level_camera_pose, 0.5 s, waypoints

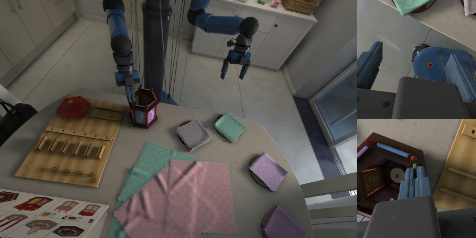R -122 596 513, 16 91 -39, -92 0 -39, 4. L 356 525 667, 4 97 -26, -99 0 -16, 94. Base. Camera 768, 13 81 58, 99 -15 0
R469649378516591461408500461004 L589631417504597474401500484094 B500500500

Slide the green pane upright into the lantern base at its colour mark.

R469650378516591461408500461016
